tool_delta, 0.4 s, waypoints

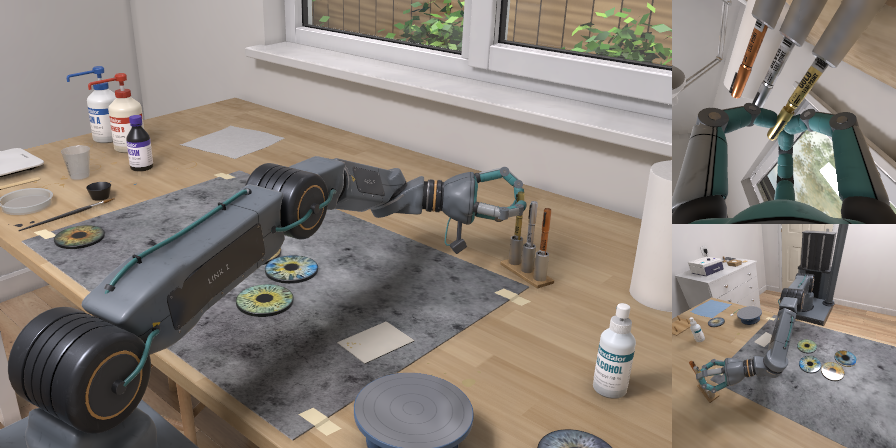R 336 538 1240, 99 3 -13, 13 -1 99, 6, tips 0 -16 132, 5 6 130, -7 6 130. Camera 665, -1 42 91, 100 1 0

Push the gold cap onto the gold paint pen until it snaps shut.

R514499499500500500494t500517489i485488484m515489486
